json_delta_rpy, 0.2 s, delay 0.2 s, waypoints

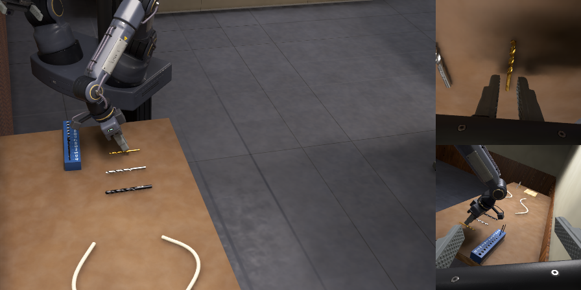R 320 -50 310, 44 89 -7, 83 -38 40, 110. L 408 386 34, -29 30 -91, -71 -71 -1, 20. Camera 1645 1285 1158, -73 -34 -59, -47 88 7

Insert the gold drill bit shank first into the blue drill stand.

{"right": {"position": {"x": -0.7, "y": 0.1, "z": 0.2}, "rotation": {"roll": 0.0, "pitch": -0.1, "yaw": 0.1}}, "left": {"position": {"x": -1.1, "y": 0.0, "z": -3.8}, "rotation": {"roll": 0.6, "pitch": 1.0, "yaw": 0.0}}}
